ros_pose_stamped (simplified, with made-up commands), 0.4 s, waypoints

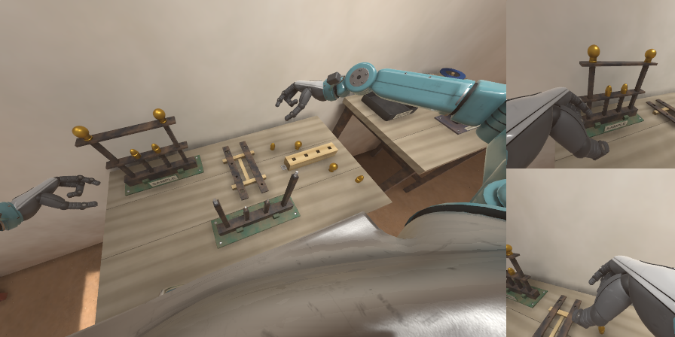R 528 -283 268, 0 70 -71, 100 0 1, 37, tips 15 11 124, 15 82 125, 6 44 74. L 485 344 177, 0 -71 -71, -100 0 0, 36, tips 15 -11 124, 15 -82 125, 6 -43 75. Base. Head -21 57. Camera 125 -24 634, 51 -19 -84, -35 -94 0
right_pose: {position: {x: 0.5277, y: -0.2832, z: 0.2683}, orientation: {x: -0.654, y: -0.655, z: -0.270, w: 0.267}}
right_gripper: {position: 0.0369}
right_thumb: {thumb_x: 0.0154, thumb_y: 0.0111, thumb_z: 0.1244}
right_index: {index_x: 0.0152, index_y: 0.0825, index_z: 0.1254}
right_middle: {middle_x: 0.0061, middle_y: 0.0436, middle_z: 0.0742}
left_pose: {position: {x: 0.4855, y: 0.3438, z: 0.1774}, orientation: {x: 0.654, y: -0.653, z: 0.271, w: 0.270}}
left_gripper: {position: 0.0363}
left_thumb: {thumb_x: 0.0153, thumb_y: -0.0114, thumb_z: 0.1243}
left_index: {index_x: 0.0153, index_y: -0.0820, index_z: 0.1251}
left_middle: {middle_x: 0.0059, middle_y: -0.0434, middle_z: 0.0747}
base: {forward: 0.0000, left: 0.0000, turn_left: 0.000}
head: {pan: -0.359, tilt: 0.998}

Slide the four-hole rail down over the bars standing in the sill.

right_thumb: {thumb_x: 0.0155, thumb_y: 0.0117, thumb_z: 0.1245}
right_index: {index_x: 0.0157, index_y: 0.0823, index_z: 0.1259}
right_middle: {middle_x: 0.0062, middle_y: 0.0435, middle_z: 0.0736}
left_pose: {position: {x: 0.4913, y: 0.2269, z: 0.1484}, orientation: {x: 0.518, y: -0.801, z: 0.225, w: 0.200}}
left_gripper: {position: 0.0357}
left_thumb: {thumb_x: 0.0154, thumb_y: -0.0116, thumb_z: 0.1243}
left_index: {index_x: 0.0153, index_y: -0.0825, index_z: 0.1251}
left_middle: {middle_x: 0.0059, middle_y: -0.0434, middle_z: 0.0748}
base: {forward: -0.0001, left: -0.0001, turn_left: 0.000}
head: {pan: -0.357, tilt: 0.998}
